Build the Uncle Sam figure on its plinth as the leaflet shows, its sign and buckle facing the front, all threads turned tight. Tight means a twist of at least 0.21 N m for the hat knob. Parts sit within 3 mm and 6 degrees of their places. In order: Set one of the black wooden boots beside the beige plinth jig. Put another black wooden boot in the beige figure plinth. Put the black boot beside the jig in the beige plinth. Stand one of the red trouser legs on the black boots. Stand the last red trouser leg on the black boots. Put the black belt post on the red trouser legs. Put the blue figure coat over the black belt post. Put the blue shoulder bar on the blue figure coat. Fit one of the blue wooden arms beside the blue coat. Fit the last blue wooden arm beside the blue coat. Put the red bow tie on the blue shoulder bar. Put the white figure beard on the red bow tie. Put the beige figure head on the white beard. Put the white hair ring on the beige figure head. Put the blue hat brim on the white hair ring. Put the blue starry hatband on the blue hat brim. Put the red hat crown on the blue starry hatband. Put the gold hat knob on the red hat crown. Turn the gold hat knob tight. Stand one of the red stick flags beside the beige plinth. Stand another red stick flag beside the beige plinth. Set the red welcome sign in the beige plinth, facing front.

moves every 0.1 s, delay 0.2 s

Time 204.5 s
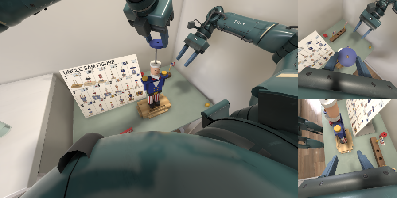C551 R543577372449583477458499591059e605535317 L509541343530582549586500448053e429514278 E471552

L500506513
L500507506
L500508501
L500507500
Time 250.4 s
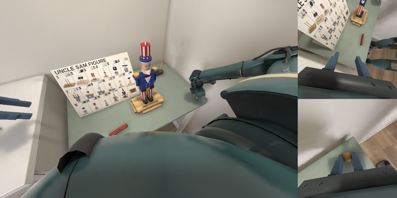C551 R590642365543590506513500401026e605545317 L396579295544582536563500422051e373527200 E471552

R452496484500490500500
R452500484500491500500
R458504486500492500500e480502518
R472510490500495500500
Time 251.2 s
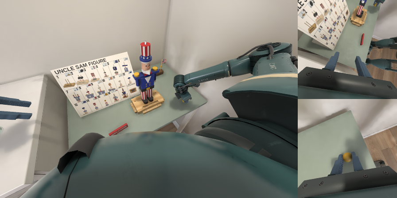C551 R563640355541590515533500406026e596546324 L396579295544582536563500422051e373527200 E471552

hold
R501503500
R501506500
R500508500
R499507500
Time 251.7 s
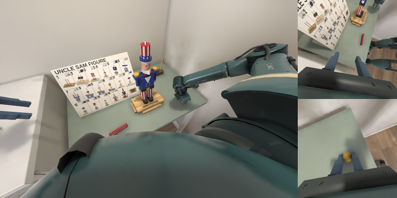C551 R562642355541590515533500406026e595547325 L396579295544582536563500422051e373527200 E471552

R500504500
hold
hold
R500500500
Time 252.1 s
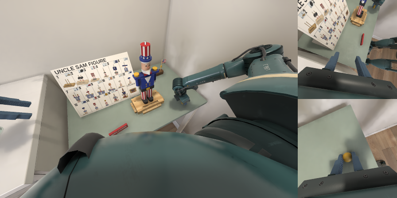C551 R562645355541590515533500406026e594548325 L396579295544582536563500422051e373527200 E471552

R500500500500500500512
hold
hold
hold
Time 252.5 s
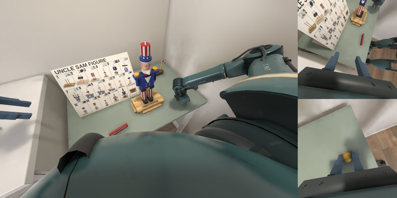C551 R562645355541590515533500406032e594548325 L396579295544582536563500422051e373527200 E471552

R499499500
R496492499
R493485498
R491480497499500501500
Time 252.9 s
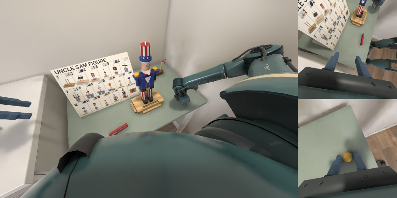C551 R562644355541590515533500406038e594548325 L396579295544582536563500422051e373527200 E471552

R491480497498500504510
R494486498496501512500
R498492499493501520500
R500495500492502525500
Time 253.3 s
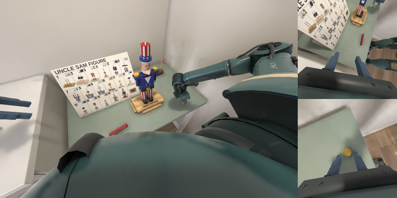C551 R559636354537592513533500406044e596545324 L396579295544582536563500422051e373527200 E471552

R500495501492502526500
R500500502495501518500
R502506502498501509500
R502507500
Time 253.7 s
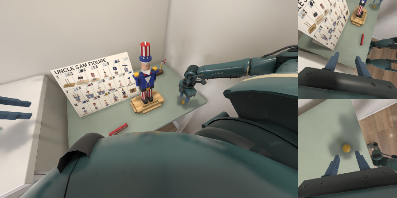C551 R559634354504600501531500405048e607543314 L396579295544582536563500422051e373527200 E471552

hold
hold
hold
R501507501
R502514501
